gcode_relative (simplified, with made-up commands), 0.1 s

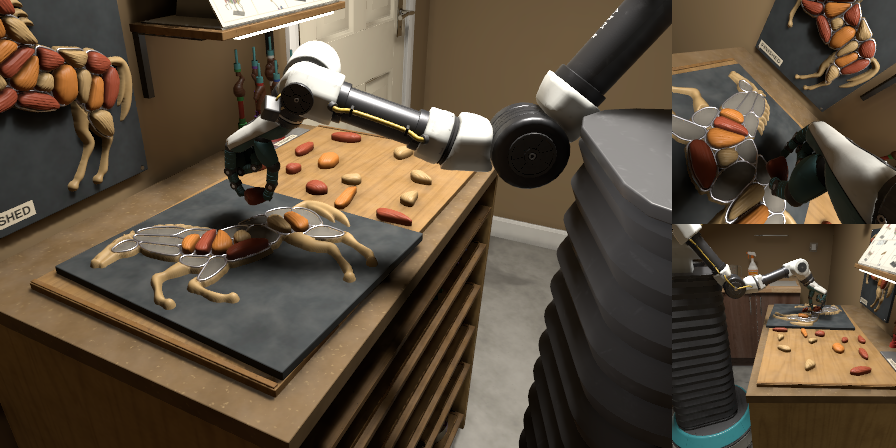R 593 -229 88, 0 0 -100, 98 -21 0, 20, tips 15 23 124, 15 71 125, 7 45 63, -10 43 56, -22 42 51. Base. Camera 335 569 471, 14 -87 -47, -99 -15 -1

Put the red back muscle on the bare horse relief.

G91 G1 X5.3 Y10.3 Z-1.0 A-0.2 B0.3 C3.8 S5.2
